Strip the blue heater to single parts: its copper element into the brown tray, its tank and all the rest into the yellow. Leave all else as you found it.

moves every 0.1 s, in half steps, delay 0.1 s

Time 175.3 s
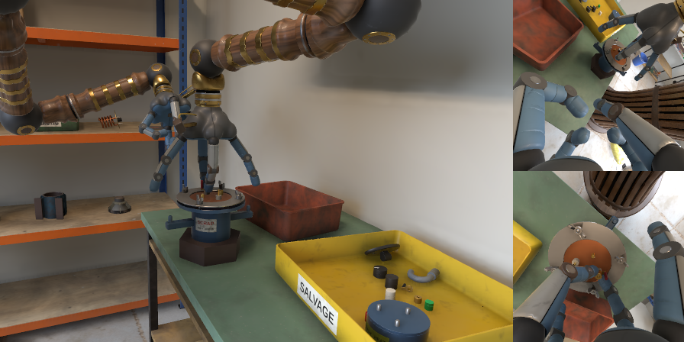C513 R475560478500600500452500588008t500486678i619500676m499513679r382500676e545471403 L448546534536565432530424443014t500500678i534500632m500466632r466500632e333531538

R501498498502420501500
R499498498500422500500i497500501m503485492e500476508
R499498496500422500500
R499498498500420500500e500478506
R499498498500420500500
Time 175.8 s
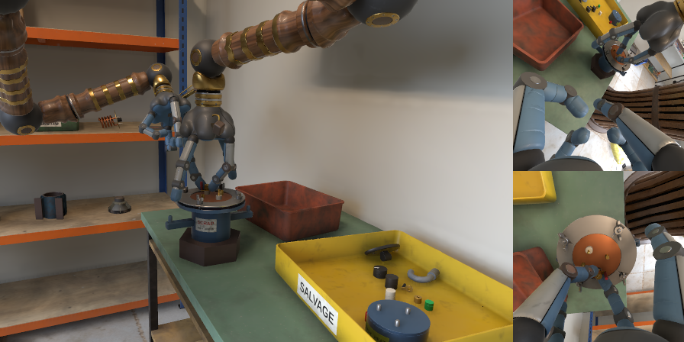C513 R475560478500600500405500530008t500486678i616500677m500513679r384500677e545464405 L448546534536565432530424443014t500500678i534500632m500466632r466500632e333531538

R501498496500422500500e497474510
R499498496502422501500
R501498498502420501500
R501498496500420500500
R499498498501422498500e497480510
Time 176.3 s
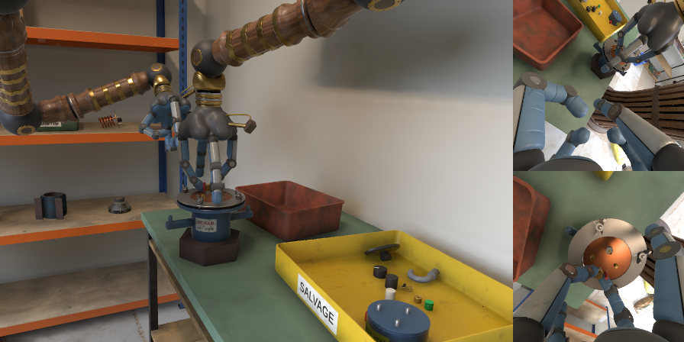C513 R475560478499600500410499456008t500486678i616500677m500513679r384500677e545459407 L448545534536565433530424443014t500500678i534500632m500466632r466500632e333531538

R499498498502422499500
R501498498500420500500e498478506
R501498496500420500500
R501498496500422500500
R499498498500422500500e495486509
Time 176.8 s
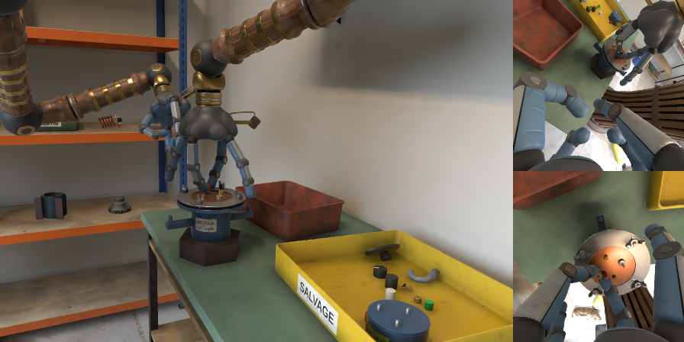C513 R476560478500600500465500406008t500486678i616500677m500513679r384500677e544454408 L448545534536565432530424443014t500500678i534500632m500466632r466500632e333532538

R499498498502420501500
R499498498502420501500e496482505
R501498498500422500500
R499498498500422500500m501485491
R499498498502426501500e496486505
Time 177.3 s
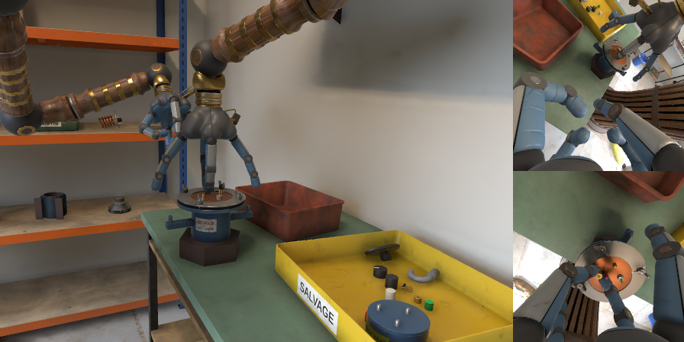C513 R475560478500600500539500408008t500486678i616500677m501513679r384500677e543449410 L448545534536565432530424443014t500500678i534500632m500466632r466500632e333532538

R501498496502454501500
hold
R499498498
hold
R499498498500502500500t500507496m501489494
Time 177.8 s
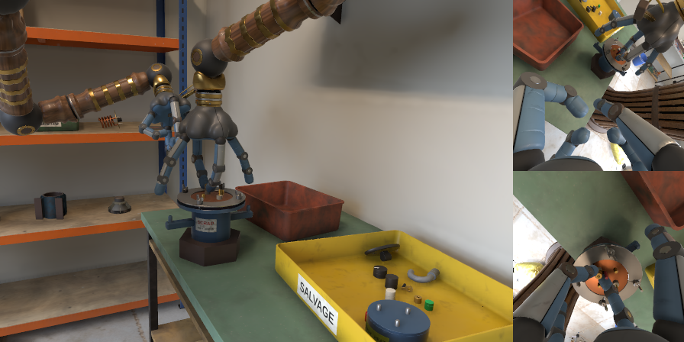C513 R475560478499600500557501418008t500486678i616500677m500513679r384500677e543448410 L448545534536565432530424443014t500500678i534500632m500466632r466500632e333531538

R499498498501516498500t500502499m500496498
R499498498499534498500t500499500m500501500
R499498498500560500500t500499500m500501500
R501500498500582500500t500498500m500502500e503516497
R501500496500592500500t500498499m499502499
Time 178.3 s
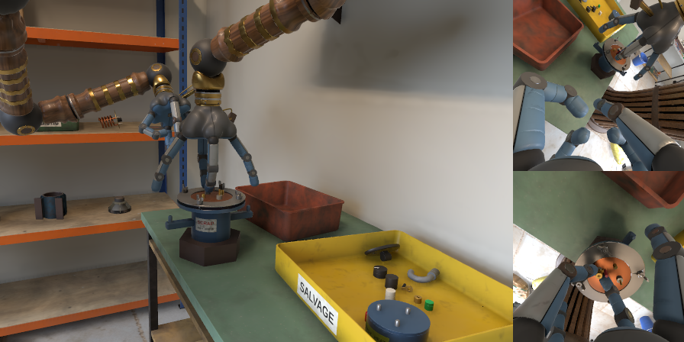C513 R475560478500600500517500401013t500484679i616500677m501516680r384500677e543450410 L448545534536565432530424443014t500500678i534500632m500466632r466500632e333531538

R499500498500592500500t500497499m499503499
R499500498501592498500t500498500i504500498r496500498e503518497
R499498498501592498500i516500492r483500491
R499498498500594500500i517500491r479500488e504518493
R499498496500596500500i517500490r480500487
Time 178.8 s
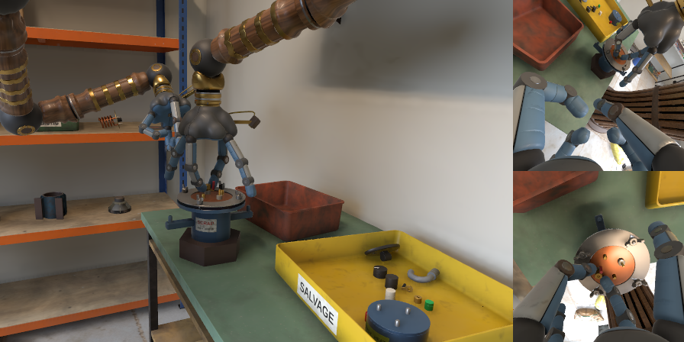C513 R475560478500600500434500425018t500481679i628500671m500518679r371500670e544455408 L448545534536565433530424443014t500500678i534500632m500466632r466500632e333532538

R499498496500596500500i514500490r487500490
R499498498500596500500i512500490r490500492e501522496
R501500498500596500500i509500493r493500494
R501500498501596498500e501522496
R499500496501598498500
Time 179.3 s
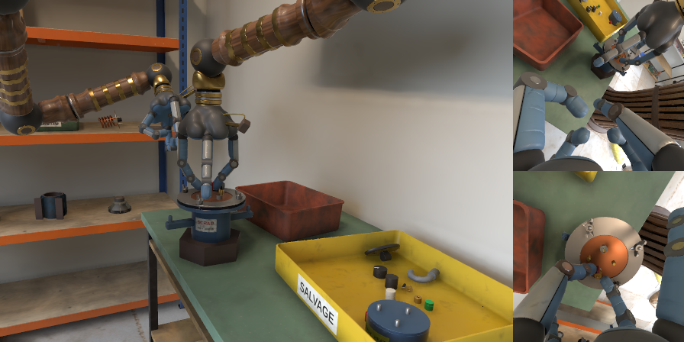C513 R476560478500600500400500508018t500481679i645500659m500519679r355500659e545461406 L448546534536565433530424443014t500500678i534500632m500466632r466500632e333532538

R499498498500598500500r499500499e502524492
R499500498500596500500i501500499
R499500498500596500500e499526496
R499500498500596500500
R501498498500596500500
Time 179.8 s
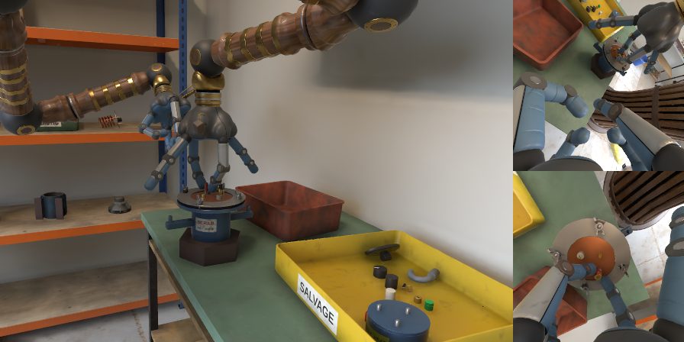C513 R475560478500600500447500585018t500481679i646500658m500519679r354500658e545469404 L448545534536565432530424443014t500500678i534500632m500466632r466500632e333531538

R501498498501596498500e500528494
R499500496501596498500
R499498498500596500500e498530493
R499498498502598501500
R501500496500596500500e496532493
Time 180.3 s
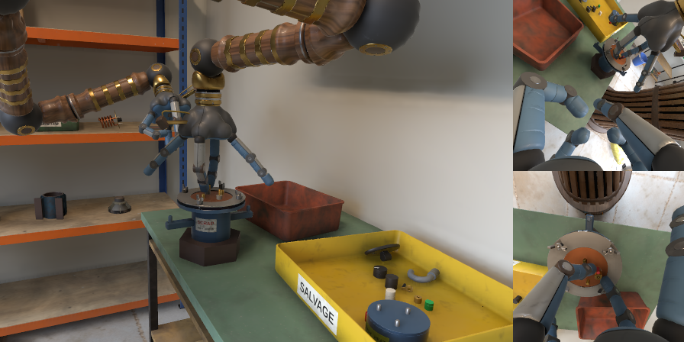C513 R476560478500600500536500593018t500481679i646500657m500519679r354500658e545477402 L448545534536565433530424443014t500500678i534500632m500466632r466500632e333531538

R499500498500596500500
R499498498501596498500
R499500498501596498500e493536494
R499500498502568501500
hold
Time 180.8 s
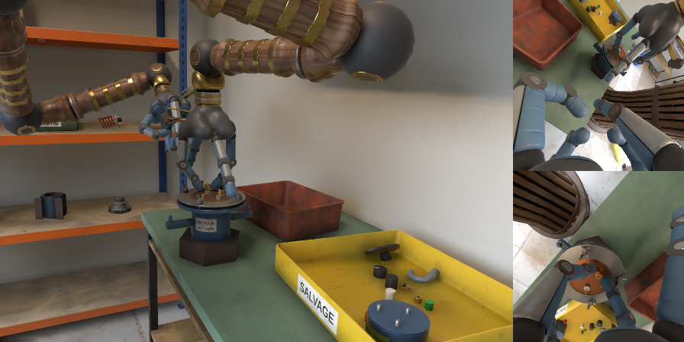C513 R475560478500600500594500535018t500481679i646500657m500519679r354500658e543486400 L448545534536565432530424443014t500500678i534500632m500466632r466500632e333532538

R499498496500504500500
hold
Rt500501500m500499500
R499500498500498500500t500505500m500495500
R497500495500496500500
Rt500505500m500495500
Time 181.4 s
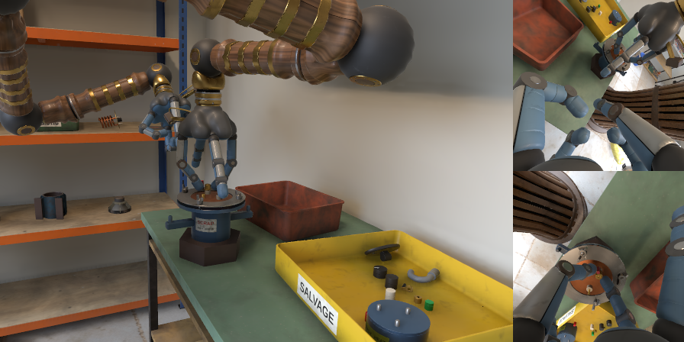C513 R475560478500600500594500534014t500484679i646500657m500517679r354500658e543487400 L448545534536565432530424443014t500500678i534500632m500466632r466500632e333532538

R499498496500496500500t500505500m500500499
R499498496500486500500t500501499m500496498
R499500496500472500500t500504497i498500502m500490495r502500502
R499500498500454500500t500507495i493500506m500484492r508500506e505478506
R499498498500434500500t500509495m500482490
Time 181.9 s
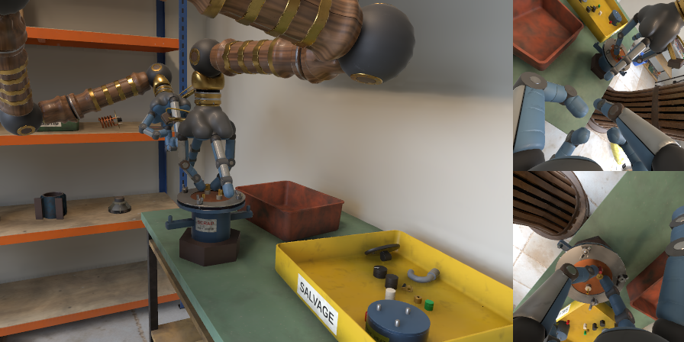C513 R475560478500600500587500549010t500487678i645500658m500516679r355500658e544484400 L448545534536565432530424443014t500500678i534500632m500466632r466500632e333532538

R499498498500424500500i492500506r508500506
R499498498502422501500t500509495i492500506r508500506e505470506
R501498496500422500500i492500506m503485492r508500505
R499498496500422500500i492500505r508500505
R499498498500422500500i492500505r508500505e502474509
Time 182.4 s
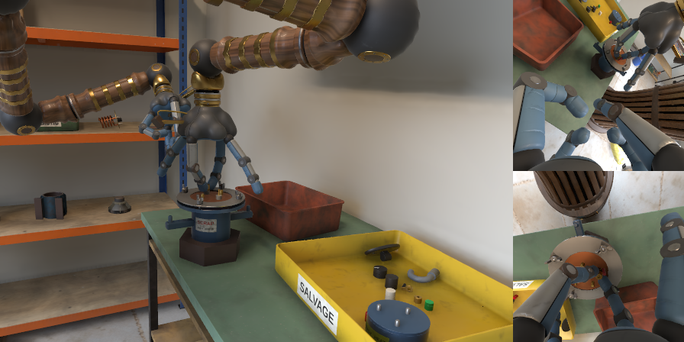C513 R475560478501600500533500595008t500487678i633500668m499514679r369500668e545476402 L448545534536565432530424443014t500500678i534500632m500466632r466500632e333531538

R499498498499422502500i492500505r508500505
R501498498499422502500i492500505r508500504e502470507
R499498498500422500500i491500505m503485491r508500504
R499498496500420500500r507500504
R499498496500420500500e500478506
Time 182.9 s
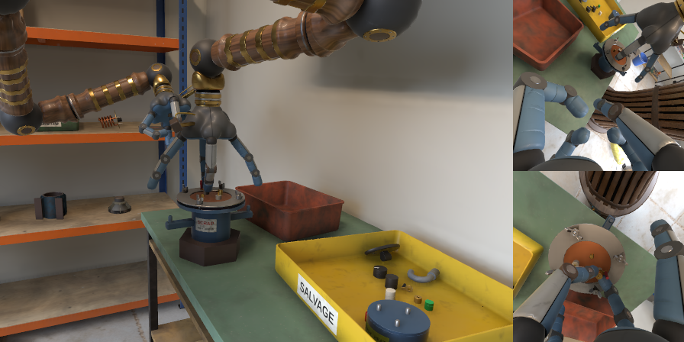C513 R475560478500600500459500591008t500487678i621500675m499514679r380500674e545469404 L448545534536565432530424443014t500500678i534500632m500466632r466500632e333532538

R501498496500422500500i497500501r504500502
R501498498500422500500
R499498498500422500500i497500501e500478506
R499498496500422500500
R499498496500422500500e497474510
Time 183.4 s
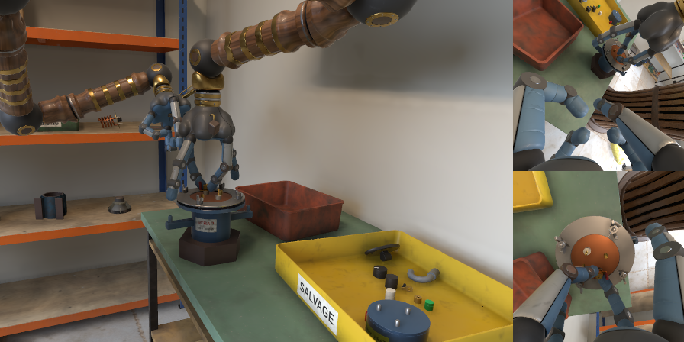C513 R475560478500600500408500538008t500487678i616500677m499514679r385500677e545463406 L448545534536565432530424443014t500500678i534500632m500466632r466500632e333531538

R501498498500422500500
R501498498500422500500
R499498496500422500500e498484506
R501498496500422500500
R501498496500422500500e499482504
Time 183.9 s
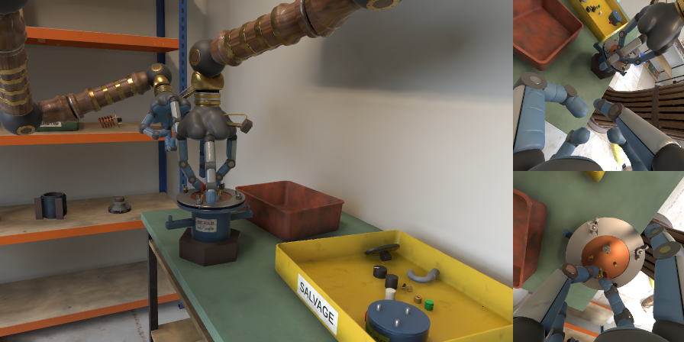C513 R475560478500600500406500465008t500487678i616500677m499514679r385500677e545457408 L448546534536565432530424443014t500500678i534500632m500466632r466500632e333531538

R501498498500422500500
R499498498500422500500e498482506
R499498498500422500500
R499498498500420500500e499484504
R501498498500420500500
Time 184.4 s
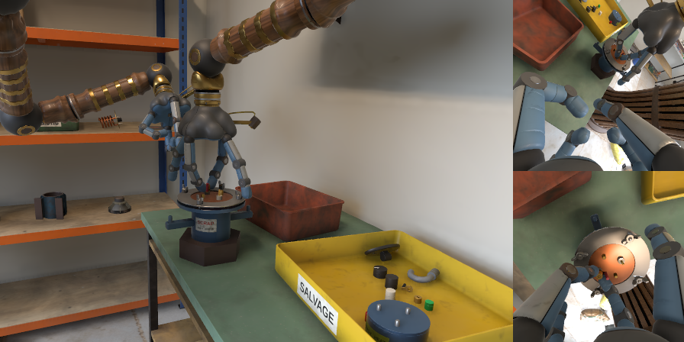C513 R475560478501600500456500410008t500487678i616500677m500514679r385500677e544453409 L448545534536565432530424443014t500500678i534500632m500466632r466500632e333532538

R501498498500422500500e499484504
R501498498499422502500
R501498496500422500500e499486502
R499498496502422501500
R499498498500422500500t499510494m503486492e496484507
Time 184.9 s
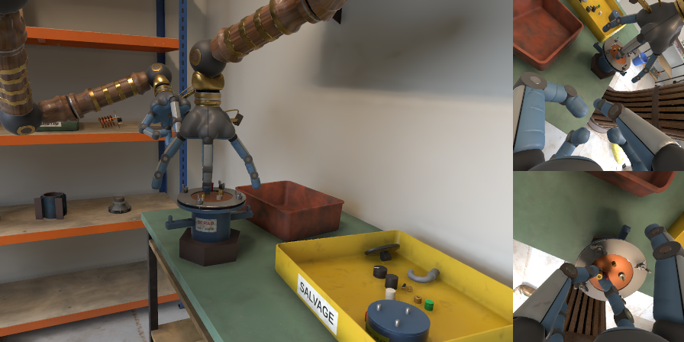C513 R475560478501600500529500404008t500487678i616500677m500514679r385500677e543449410 L448546534536565432530424443014t500500678i534500632m500466632r466500632e333532538

R501498498500446500500
R499498498500478500500
hold
hold
hold
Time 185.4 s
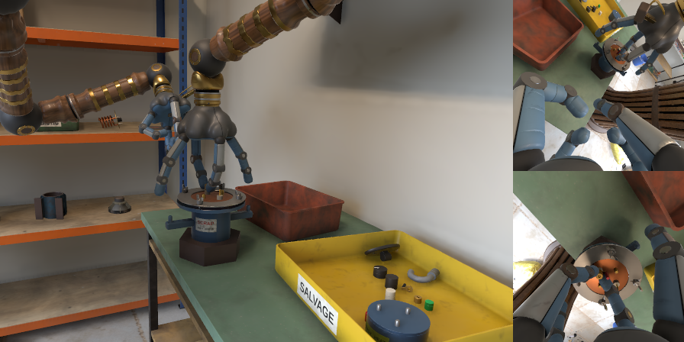C513 R475560478501600500558499419008t500487678i616500677m501514679r385500677e543447411 L448545534536565432530424443014t500500678i534500632m500466632r466500632e333531538

R501498498502518501500t499509495m501487493
R501498498501538502500t500504498m501494497
R501498496499562502500t500499500m499500500e504512493
R501498496500582500500t500499500m499501500
R501498496500592500500t500499500m499502500e501514498
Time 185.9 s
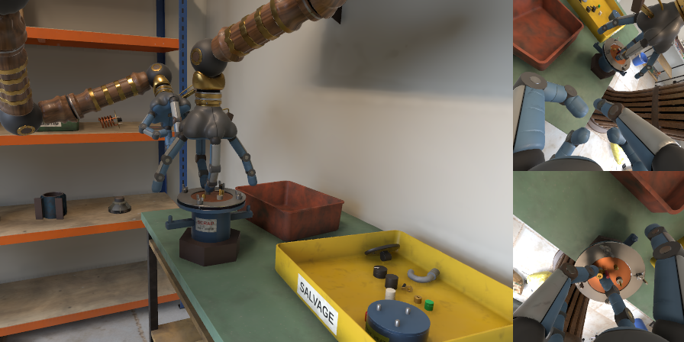C513 R475560478499600500526500403011t500485679i616500677m501515679r385500677e544450409 L448545534536565433530424443014t500500678i534500632m500466632r466500632e333532538

R499500496500594500500t500499499m500502499
R499500496500596500500t500498499m500503500
R499500498500596500500e501522498
R499498498500596500500
R499498498498598499500e500520500
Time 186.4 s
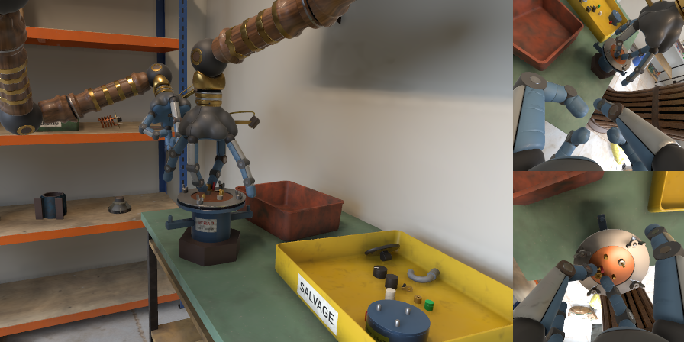C513 R475560478499600500440500420017t500482678i616500677m501518679r385500677e545455407 L448546534536565433530424443014t500500678i534500632m500466632r466500632e333532538

R499498498498598499500
R499500498500596500500e501522496
R499500496500596500500
R501498496500596500500
R499498498500596500500t500501500e502522494
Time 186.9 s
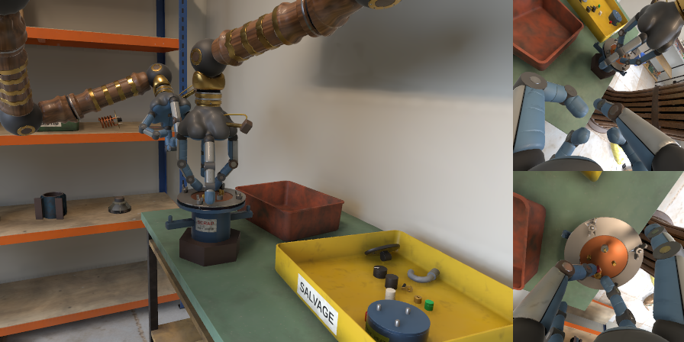C513 R475560478499600500400499501017t500482678i616500677m501519679r385500677e546461405 L448545534536565432530424443014t500500678i534500632m500466632r466500632e333532538

R499500498500596500500i506500497r494500497
R499498498500596500500t500500501i516500491r484500491
R499500498498596499500t500499500i519500489r483500491e499528498
R501500498498596499500i514500492r487500492
R501500498500596500500i511500493r489500493e500524494
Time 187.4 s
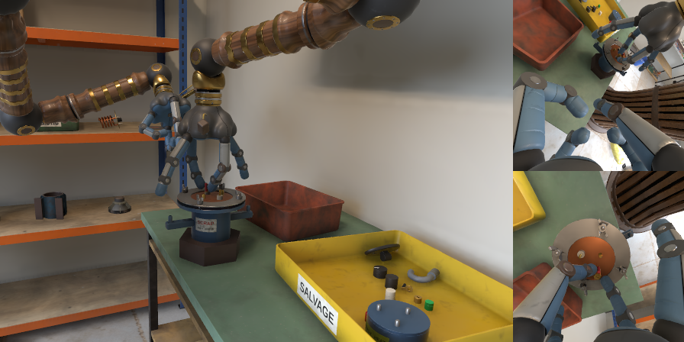C513 R475560478500600500440500580017t500482679i631500668m501519679r370500669e546468404 L448545534536565432530424443014t500500678i534500632m500466632r466500632e333531538

R499498498500596500500i510500493r489500492
R499498496500596500500i508500493
R499500496500598500500i506500495r492500494e495534494
R499500498500596500500i504500497r495500496
R499500498500596500500e495532494
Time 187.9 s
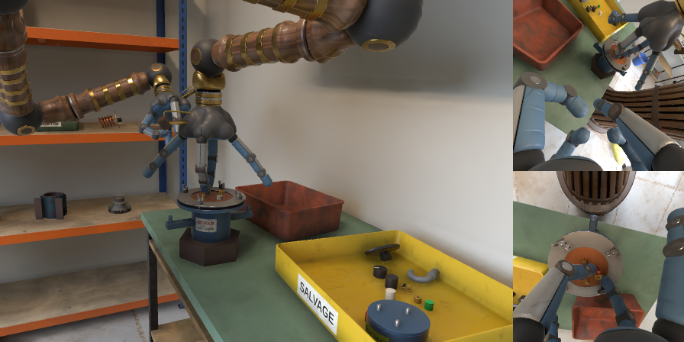C513 R475560478499600500528500596018t500482678i644500659m501519679r356500659e545477401 L448545534536565433530424443014t500500678i534500632m500466632r466500632e333531538

R499498498500596500500
R501498498501596498500i501500499r498500498
R501500496500592500500e493532494
R499500496500560500500
R499498498
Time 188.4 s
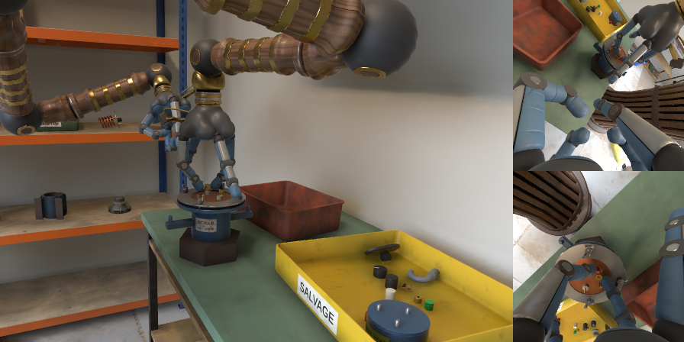C513 R475560478499600500592501540018t500482678i644500659m501519679r357500660e544485399 L448545534536565433530424443014t500500678i534500632m500466632r466500632e333532538

hold
hold
R501500496500500500500
Rt500501501m499497500
R502498499500498500500t500504501m499494500
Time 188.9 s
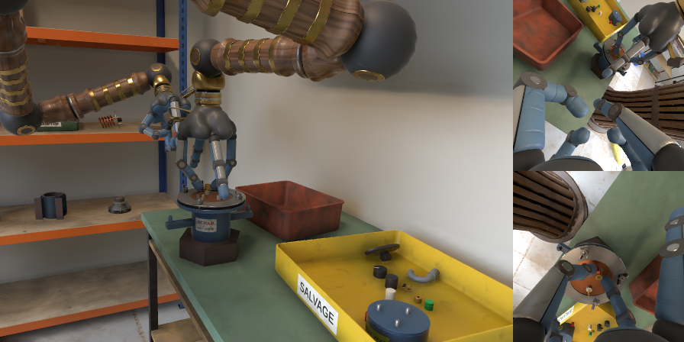C513 R475560478500600500593500536018t500482678i644500659m501519679r357500660e544485399 L448545534536565432530424443014t500500678i534500632m500466632r466500632e333532538

R504498499501496498500
Rt500506499m500493499
R501500498500496500500t500501499m500493499
R501500498500484500500t500505497i501500499m500494496r498500498
R501500496500470500500t500509495i498500502m500489493r501500501
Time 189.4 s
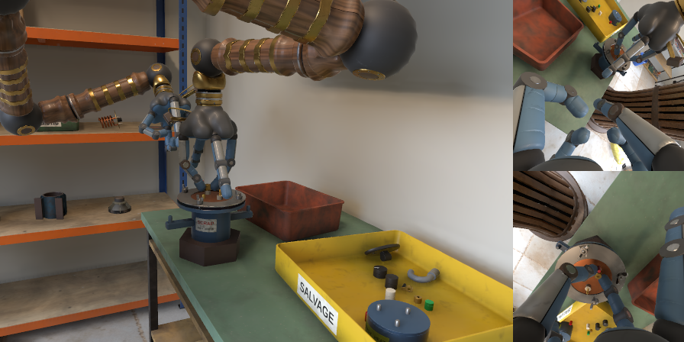C513 R476560478500600500592500540010t500484680i644500659m500513680r357500660e544484400 L448545534536565432530424443014t500500678i534500632m500466632r466500632e333532538

R499498496500450500500t500513493i494500505m500485490r505500504
R499498498500430500500i491500507r508500507e504472507
R499498498500422500500i491500507r509500507
R501498498500422500500t500511494i493500505m501485491r508500506e504468509
R501498498500422500500i497500502r506500504
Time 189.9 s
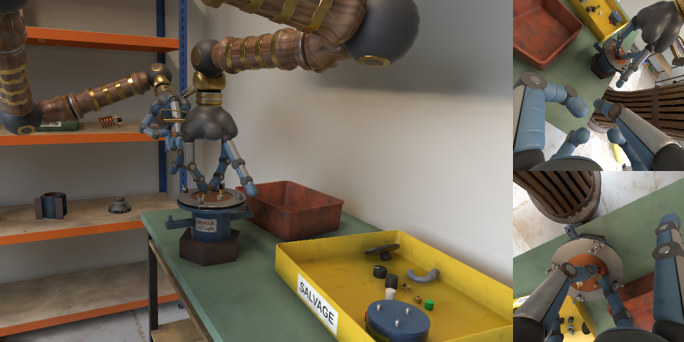C513 R476560478500600500555500584008t500486679i632500669m499513679r366500667e545477401 L448545534536565432530424443014t500500678i534500632m500466632r466500632e333531538

R501498496500422500500
R499498496499422502500e503474505
R499498496500422500500i502500499r498500499
R499498498500422500500
R499498498500422500500e499476510
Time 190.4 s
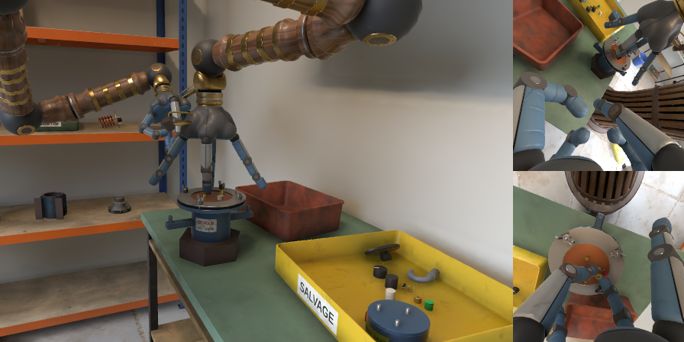C513 R476560478500600500483500598008t500486679i628500672m499513679r373500673e546471403 L448545534536565432530424443014t500500678i534500632m500466632r466500632e333531538

R501498498500422500500
R501498498500422500500e500474508
R501498498500424500500
R499498498500424500500
R499498498500422500500e500478506
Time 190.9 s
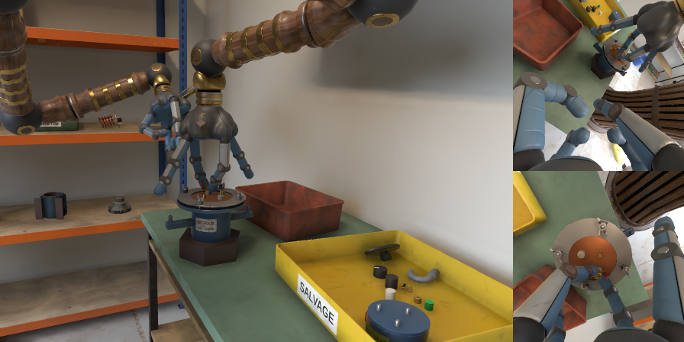C513 R476560478501600500421501561008t500486679i629500671m500513679r371500671e545464405 L448545534536565432530424443014t500500678i534500632m500466632r466500632e333531538

R499498498500422500500
R499498496500422500500
R501498498499422502500e498480506
R501498498499422502500
R501498496500422500500
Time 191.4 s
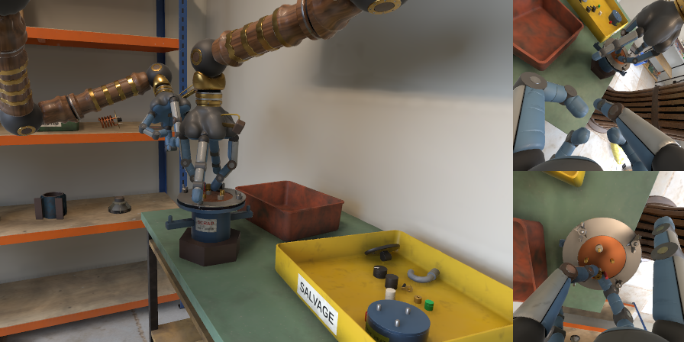C513 R476560478500600499400500490008t500486679i629500671m500513679r371500671e545458407 L448545534536565432530424443014t500500678i534500632m500466632r466500632e333531538

R499498496502422501500e496484505
R499498498502422501500
R499498498500422500500
R499498498500422500500e498482506
R499498498500422500500
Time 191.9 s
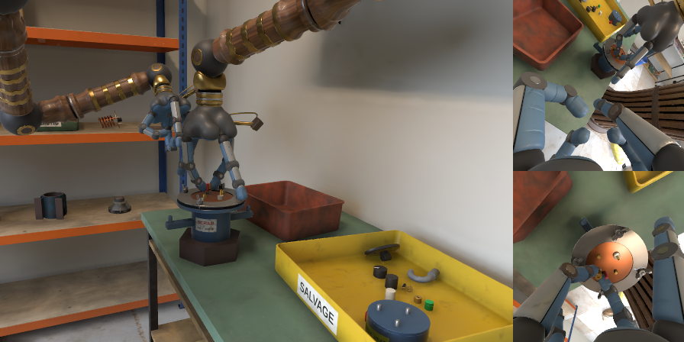C513 R476560478500600500434500425008t500486679i629500671m499513679r371500671e544454408 L448545534536565432530424443014t500500678i534500632m500466632r466500632e333531538

R499498498500422500500e495484509
R501498498502422501500m502484490
R501498498502422501500
R501498496500424500500e496484507
R499498498500424500500
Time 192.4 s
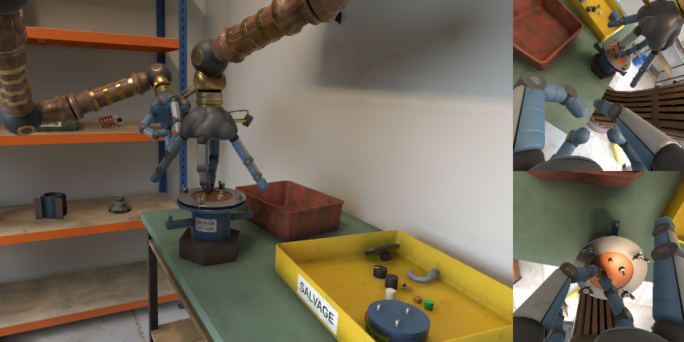C513 R476560478500600500503500400008t500486679i629500671m500513679r371500671e544450410 L448545534536565433530424443014t500500678i534500632m500466632r466500632e333531538

R499498498500422500500
R499498498500424500500e499488502
R501494496500452500500
R501490496500484500500
R499486498
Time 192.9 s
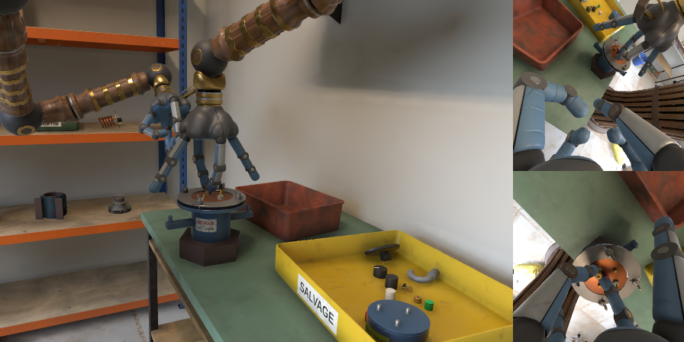C513 R476559478500600500558500418008t500486679i629500671m501513679r371500671e543446410 L448545534536565432530424443014t500500678i534500632m500466632r466500632e333532538

R499484498m499484491
R501484498
R501484496
hold
R499496498
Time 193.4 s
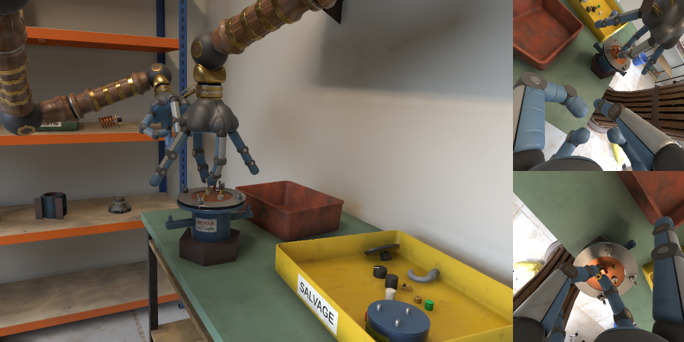C513 R476555478500600500557500418008t500486679i629500671m500513679r371500671e543444409 L448545534536565432530424443014t500500678i534500632m500466632r466500632e333532538

hold
hold
R509480492500504500500
R520464483502512501500e509474469
R540470468502532501500e518474445
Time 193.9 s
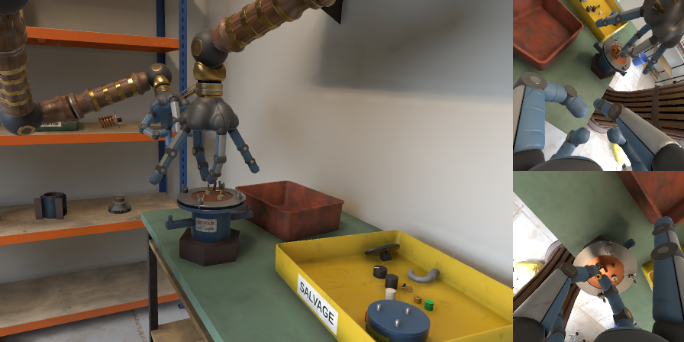C513 R478552477500600500555500417008t500486679i629500671m500513679r371500671e544441406 L448546535536564432530424443014t500500678i534500632m500466632r466500632e333532538

R559486453500556500500e522486429
R564498452500572500500e524496426
R558506456499580502500e520502431
R553510459499584502500e513506441
R553510461498584499500
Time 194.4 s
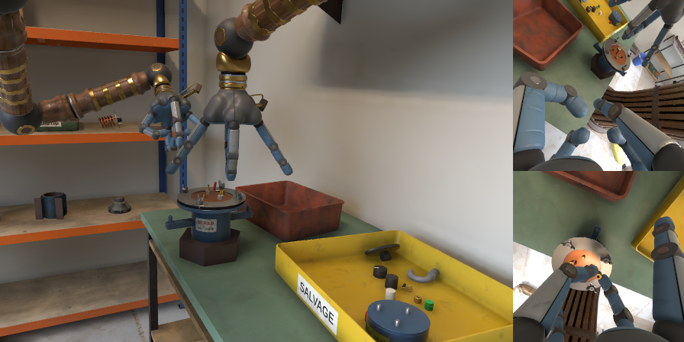C513 R493551466499600501498501400008t500486679i629500671m500513679r371500671e550440387 L448545534536565433530424443014t500500678i534500632m500466632r466500632e333532538

R553512461499582498500
R553514461501582498500e511510441
R551514461500582500500e509510440
R551514461500584500500e506512442
R553516461500584500500e503514445
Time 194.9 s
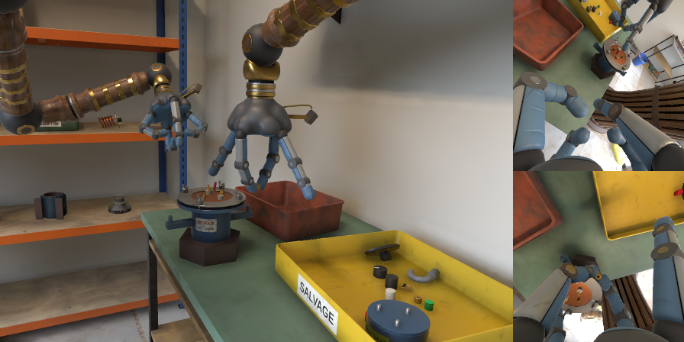C513 R507554456499600500427500432008t500486679i629500671m500513679r371500671e552442370 L448545534536565433530424443014t500500678i534500632m500466632r466500632e333531538

R553516461498582499500e503514445
R551516461498582499500e502518444
R551518461501582498500e500520444
R553518461501582498500e498516449
R551516461500582500500e496518449
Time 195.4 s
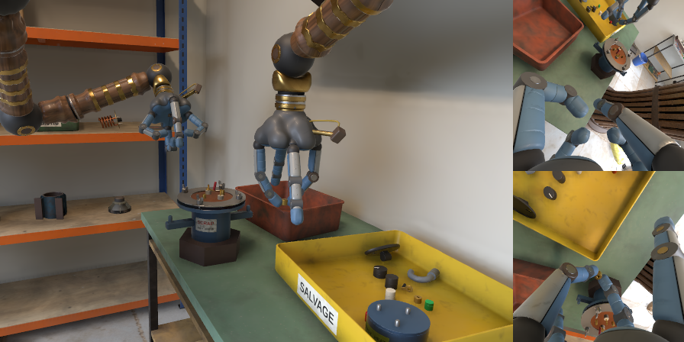C513 R522559446500600501400500505008t500486679i629500671m500513679r371500671e552447354 L448545534536565432530424443014t500500678i534500632m500466632r466500632e333531538

R551518461498584499500e496524449
R550520463498584499500e496524457
R550520464501582498500e494522455
R550522463501582498500e492526454
R548524462500582500500e492528462
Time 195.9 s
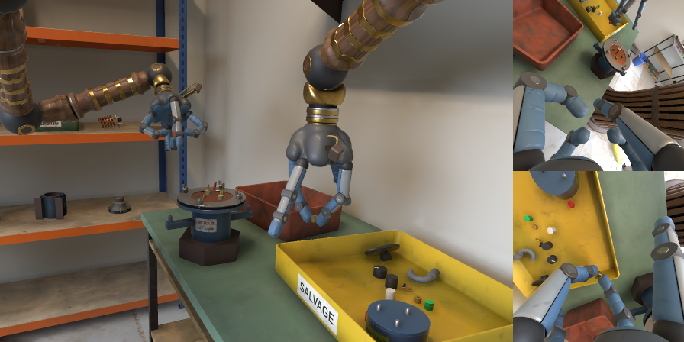C513 R536565436500600500434500575008t500486679i629500671m500513679r371500671e550453340 L448546534536565433530424443014t500500678i534500632m500466632r466500632e333532538

R550522464500582500500e492528462
R548526464500584500500e491528466
R548530464500584500500e490534468 Le505506504
R550532464501582498500e489538472
R548540464501580498500e489542474
